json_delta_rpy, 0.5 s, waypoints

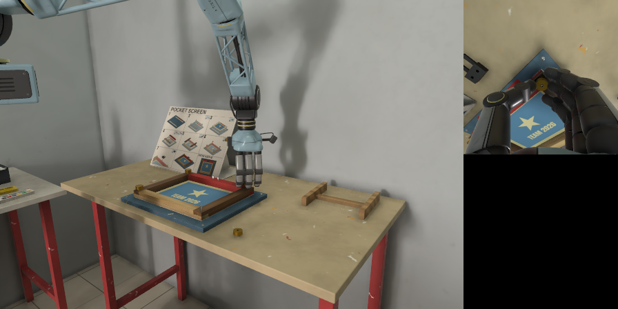R 750 -34 66, -1 -2 -100, -42 -91 3, 20, tips 0 -20 175, 30 14 176, 0 23 179, -30 14 176. Camera 168 -948 433, 48 84 -25, 86 -50 -2

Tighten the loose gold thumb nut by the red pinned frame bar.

{"arm": {"position": {"x": 1.4, "y": -3.6, "z": 1.1}, "rotation": {"roll": -0.1, "pitch": -0.2, "yaw": -53.8}, "grip": 0.03, "thumb": {"thumb_x": 0.0, "thumb_y": 11.1, "thumb_z": -3.9}, "index": {"index_x": 0.0, "index_y": -1.4, "index_z": 0.0}, "middle": {"middle_x": 0.0, "middle_y": -11.0, "middle_z": -3.0}, "ring": {"ring_x": 0.0, "ring_y": -0.2, "ring_z": 0.0}}}
